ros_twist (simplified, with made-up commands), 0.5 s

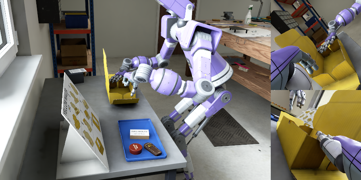R 454 -139 1, 14 51 -85, 55 67 50, 28, tips 52 106 72, 27 144 97, 4 154 102, -20 146 94. L 463 216 138, 14 -34 -93, -19 91 -36, 63, tips 15 -8 124, 23 -87 126, 6 -86 125, -10 -40 66. Base. Camera 703 1444 655, -20 -90 -39, -98 21 2

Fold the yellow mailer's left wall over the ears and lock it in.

right_twist: {linear: {x: 0.001, y: 0.001, z: 0.000}, angular: {x: 0.00, y: 0.00, z: 0.00}}
right_gripper: {position: 0.030}
right_thumb: {thumb_x: -0.004, thumb_y: 0.000, thumb_z: 0.003}
right_index: {index_x: 0.000, index_y: 0.000, index_z: 0.000}
right_middle: {middle_x: 0.000, middle_y: 0.000, middle_z: 0.000}
right_ring: {ring_x: 0.003, ring_y: -0.008, ring_z: 0.012}
left_twist: {linear: {x: -0.009, y: 0.102, z: -0.071}, angular: {x: 0.00, y: 0.11, z: 0.18}}
left_gripper: {position: 0.061}
left_thumb: {thumb_x: -0.001, thumb_y: 0.004, thumb_z: 0.000}
left_index: {index_x: 0.000, index_y: 0.002, index_z: 0.000}
left_middle: {middle_x: 0.000, middle_y: 0.000, middle_z: 0.000}
left_ring: {ring_x: 0.000, ring_y: 0.000, ring_z: 0.000}
cmd_vel: {linear: {x: 0.000, y: 0.000}, angular: {z: 0.000}}
